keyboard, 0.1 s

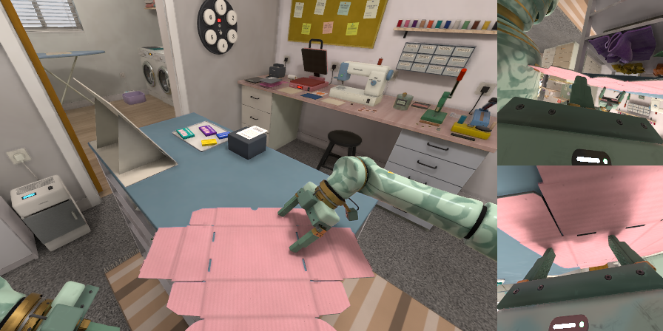R 111 439 358, -61 79 -8, 13 0 -99, 101. L -187 425 119, 84 55 1, -2 1 100, 0. Base. Head 0 35. Camera 1307, 1 57 82, 100 -2 0

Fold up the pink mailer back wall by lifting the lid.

L> d1 f16 s1 l6
